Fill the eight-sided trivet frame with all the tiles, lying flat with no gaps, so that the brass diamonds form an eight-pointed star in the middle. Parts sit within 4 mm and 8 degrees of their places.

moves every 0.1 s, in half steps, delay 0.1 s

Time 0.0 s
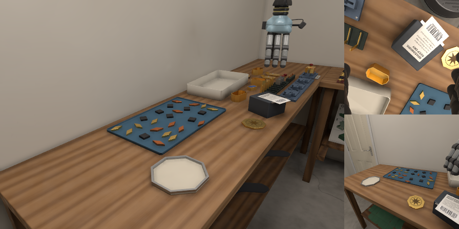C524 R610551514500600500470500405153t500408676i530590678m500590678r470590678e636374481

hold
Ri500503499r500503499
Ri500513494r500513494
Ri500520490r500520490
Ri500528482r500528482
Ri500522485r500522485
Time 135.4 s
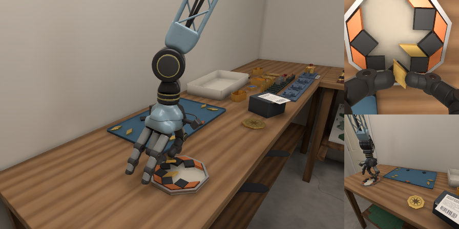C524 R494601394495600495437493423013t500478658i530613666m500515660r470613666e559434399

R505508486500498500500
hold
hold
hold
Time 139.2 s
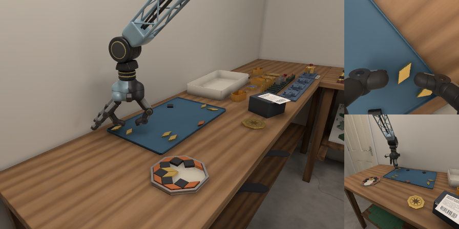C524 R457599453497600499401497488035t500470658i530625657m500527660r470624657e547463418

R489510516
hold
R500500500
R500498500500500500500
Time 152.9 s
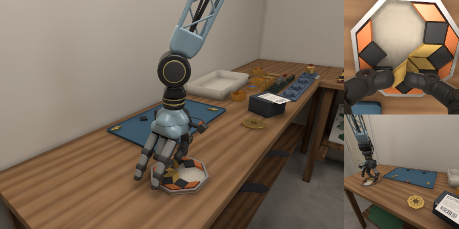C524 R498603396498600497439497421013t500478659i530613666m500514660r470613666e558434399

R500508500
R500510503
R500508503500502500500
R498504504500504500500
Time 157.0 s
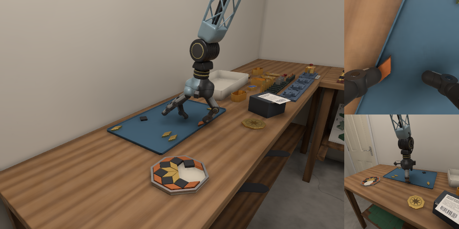C524 R521603473490599503404490527058t500459665i530624657m500540667r470625657e572432435

R497508500
R490506503
R478506507
R469506508
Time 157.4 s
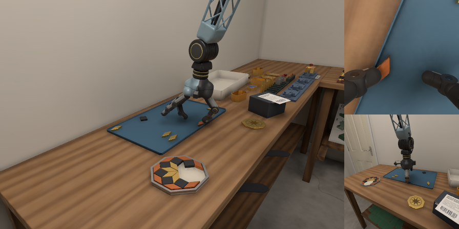C524 R520603473491600503404490527059t500458665i530624657m500540667r470625657e571434435

R464502509
R464504509
R463504510500498503500t500502501
R464504509t500503501e486518498
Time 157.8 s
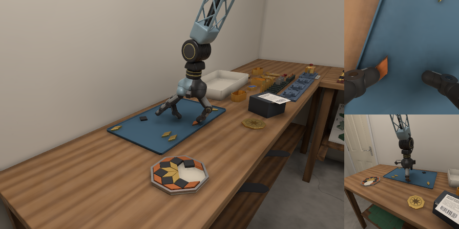C524 R514603475491600503404491527060t500456665i530624657m500540667r470625657e569436435

R463504510e484518495
R470504507t500504500e489512496
R481502504t500505500e496506501
R494494502e503496500
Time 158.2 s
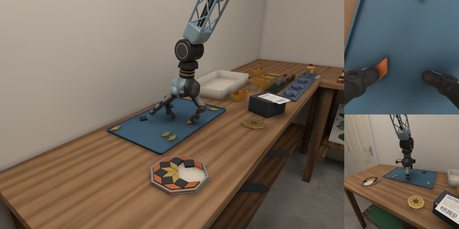C524 R508603477491600502404491527060t500457666i530624657m500540667r470625657e566439433

R499486498t500505499e509488498
R508482497e510484497
R521488495499500498500t500500499e510484497
R528494491499500496500t500498500e509486498
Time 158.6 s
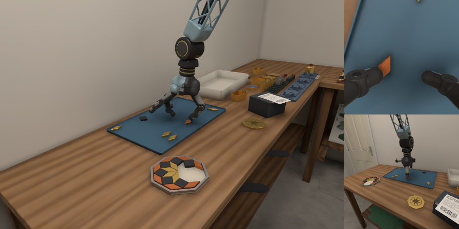C524 R509600476490599502404490527055t500461665i530624657m500540667r470625657e567437433

R528500491e507490500
R521500495
R512500496499500498500
Rt500499500
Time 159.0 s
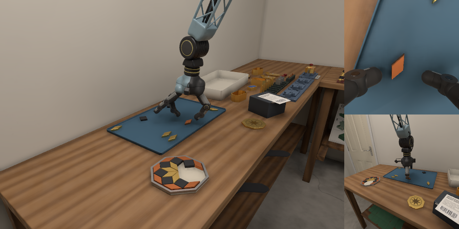C524 R514601475492600502404492527057t500459665i530624657m500540667r470625657e569435433

R498500501
hold
hold
hold
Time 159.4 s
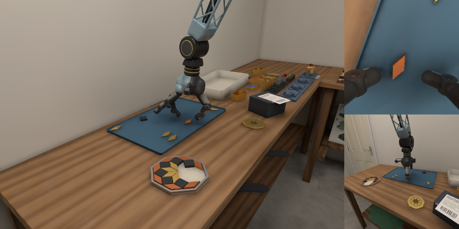C524 R514601475492600502404492527058t500459665i530624657m500540667r470625657e568435433

R502502499t500504495m500496495
R502504499t500505493m500495493
R502506499m500495493
R500504500t500502496m500496497
R500504500t500501498m500496499
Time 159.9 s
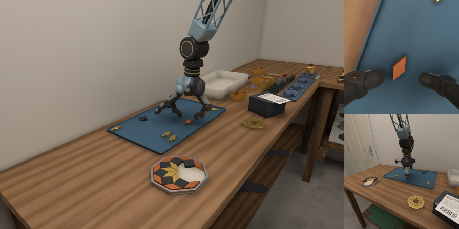C524 R514601475492600502404492527048t500464659i530624657m500534661r470625657e568435433

R500506500m500495500
R502506499t500502501m500495500
R502506499t500503501m500495500
R502504499m500495500
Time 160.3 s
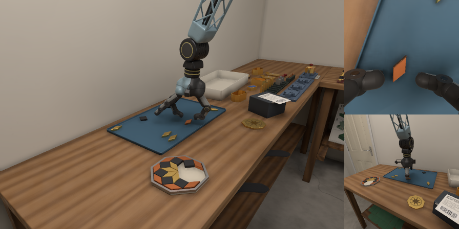C524 R514603475492600502404492527040t500465658i530624657m500528660r470625657e568436434

R501506502t500503500m500495500
R501510502t500505500m500495500
R500516500t500506500m500495500
R500516500m500495500
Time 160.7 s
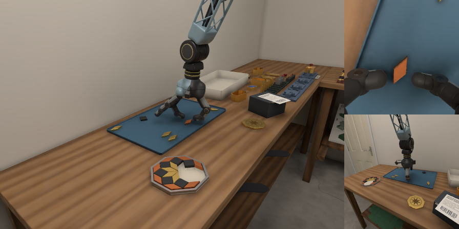C524 R514605475492600502404492527030t500470658i530624657m500523660r470625657e567438434

R500514500t500504500m500495500
R501510502t500504500m500495500
R502506499t500504500m500495500
Rt500505500m500495500
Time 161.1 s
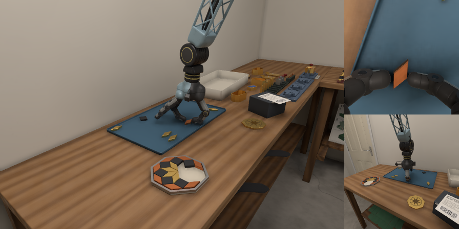C524 R514607475492600502404492527020t500474658i530624657m500517660r470625657e566439435

Rt500505500m500495500
Rt500505500m500495500
Rt500505500m500495500
Rt500501499m500498499r500499501
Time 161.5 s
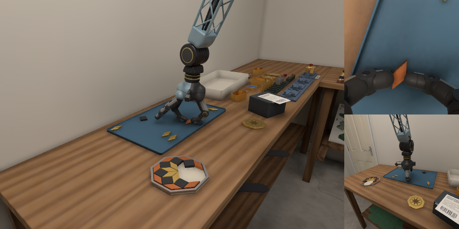C524 R514607475492600502404492527013t500477659i530624657m500514661r470625657e566439435

Rt500501498i500496504m500497497r500495504
Ri500493506m500497497r500493506
Ri500493506r500493506
Ri500496503r500493505
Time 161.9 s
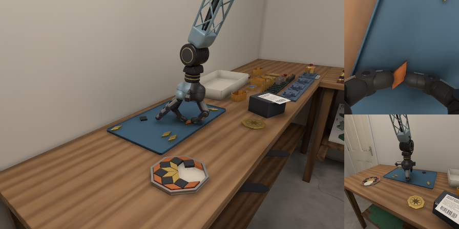C524 R514607475492600502404492527013t500477658i530620661m500514660r470620661e566439435

R500494500i500497502
R500482500i500497502r500496502
R502468489500498500500i500496503r500499501
R501456467500496500500
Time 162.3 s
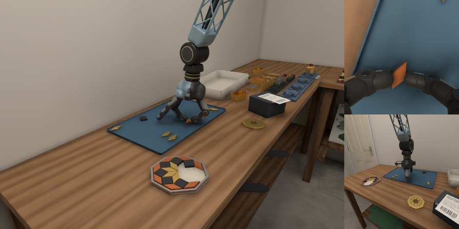C524 R514604474492600502404492527013t500477658i530615665m500513660r470613665e568437434

R501452444500492500500
R502458429500490500500
R502472412500490500500
R504486390500488500500
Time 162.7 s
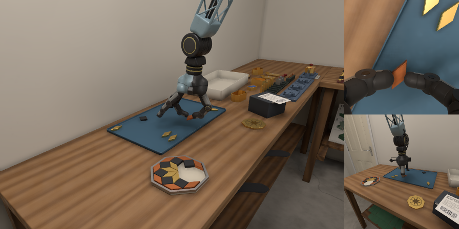C524 R515596461492600502403492521013t500477658i530613666m500513660r470614666e570428425

R505496372499484498500
R505500365499484498500
R505500365499484498500
R504500363500484500500
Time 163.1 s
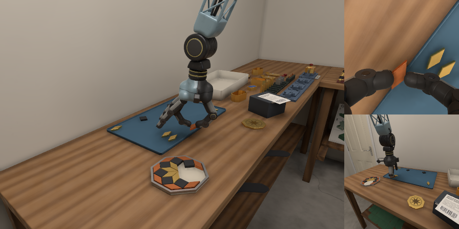C524 R515595435492600501401492510013t500477658i530613666m500513660r470614666e569424411

R506500364499482498500
R505500365499482498500
R504500370499484498500
R504502378500486500500
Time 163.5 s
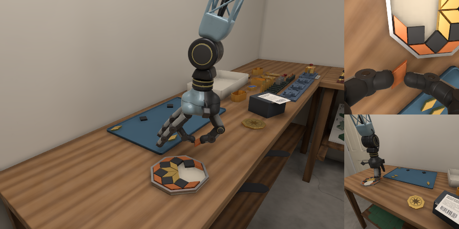C524 R516595407493600500400493498013t500477658i530613666m500513660r470614666e568421395

R504512395500488500500
R504524418500490500500
R503530440497492500500
R501526457498494501500
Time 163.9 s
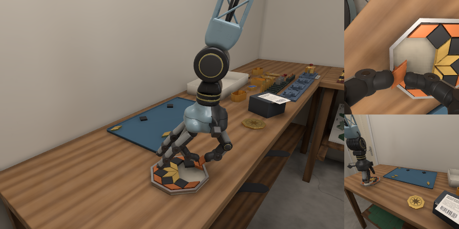C524 R517599391493600500401493491013t500477658i530613666m500513660r470614666e567422385

R501518474
R502508486
R499502496
hold
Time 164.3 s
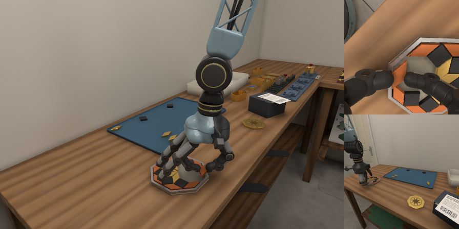C524 R517602386492600499401492490013t500477658i530613666m500513660r470614666e564425382

hold
R496502501500500497500
R494506502501500494500e492512479
R496510501e490514480
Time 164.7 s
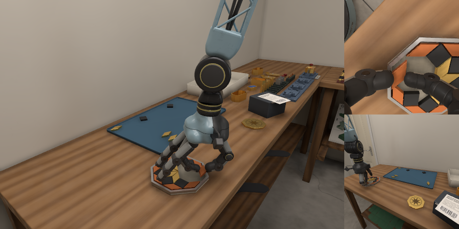C524 R517602386494600499401494490013t500477658i530613666m500513660r470614666e564426381

R497510500e491510492
R500510500e493510500
R500512500e492510503
R503510498e496506501
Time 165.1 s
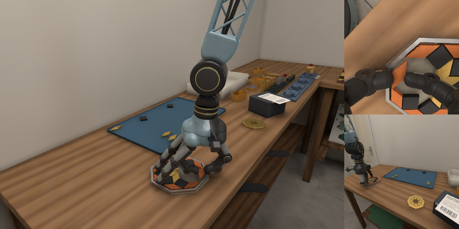C524 R516605386495600499401495490013t500477658i530613666m500513660r470614666e562428380

R506502498500498500500
hold
hold
hold
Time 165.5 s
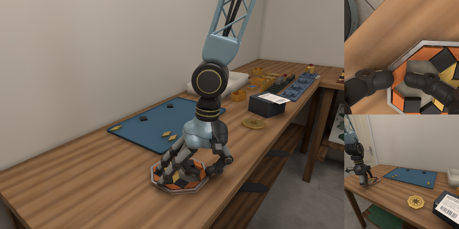C524 R517605385495600499401495489013t500477658i530613666m500513660r470614666e562428380

Rm500498499
Rt500501500m500499500
Rt500499500m500501500
R500496500
R500486500497500500500t500498500m500502500
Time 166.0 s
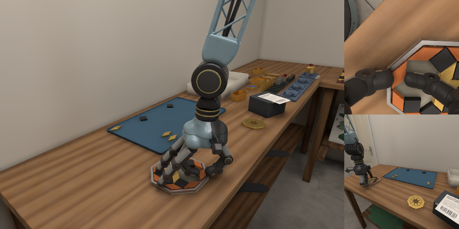C524 R517605385495600499401495489014t500477658i530613666m500514660r470614666e562428380

R501476504t500496500i500505496m500507500r500505496
R496466528500492500500t500494500i500508494m500510500r500508494
R492462553502484499500t500491500i500509493m500512500r500509493
R487464577500476500500t500490501i500507494m500512500r500506495
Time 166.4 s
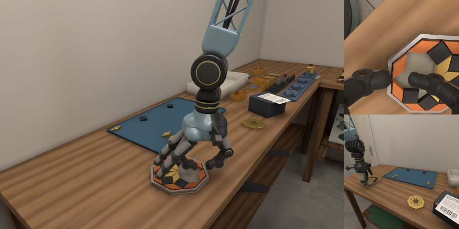C524 R517600389495600498401495485025t500473658i530619662m500521660r470619662e564425382

R486474592500472500500t500492501i500504496m500510500r500504497
R485486611500466500500m500506500
R480494624500462497500t500499500
R478498635499460498500t500501499i500501499
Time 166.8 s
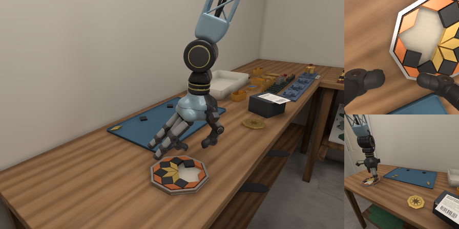C524 R513595411496600498408495461045t500464659i530624657m500532660r470623658e567423402

R479500637500458500500r500502498
R479500637500458500500
R478500635500458500500
R476502637500460500500
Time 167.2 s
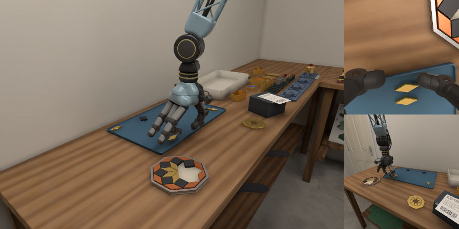C524 R509595439498600496424496436044t500465658i530624657m500532660r470623659e570428425

R478502635501460502500
R478500635501458502500
R478500635501458502500
R479500637501458502500
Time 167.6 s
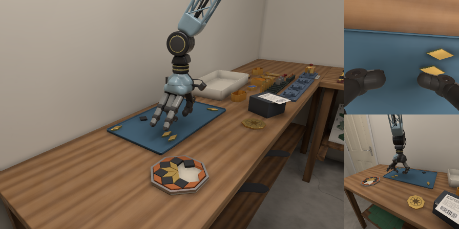C524 R504595467498600496446496416043t500466658i530624657m500532660r470623659e574437445

R478500635501458502500
R477500634503458500500
R477502634503460500500e511564566
R479504630501460502500e509568560
